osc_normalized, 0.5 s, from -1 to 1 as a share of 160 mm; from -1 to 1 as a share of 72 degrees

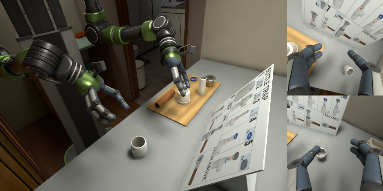R 526 63 229, 74 29 -61, 57 -75 33, 78, tips 0 -48 146, 12 47 147, -12 47 147. L 531 320 195, 50 5 -87, 61 -73 31, 66, tips 0 42 146, 12 -41 147, -12 -41 147. Base. Camera 890 -50 544, -70 40 -59, 55 83 -10

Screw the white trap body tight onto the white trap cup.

[-0.027, 0.023, -0.086, -0.186, -0.174, 0.116, -0.18, 0.000, -0.028, 0.000, 0.000, 0.016, 0.000, 0.000, 0.016, -0.001, -0.391, 0.410, -0.240, -0.070, 0.229, 0.157, 0.27, 0.000, -0.003, -0.003, 0.000, 0.001, 0.000, 0.000, 0.001, 0.000, 0.000, 0.000, 0.000]
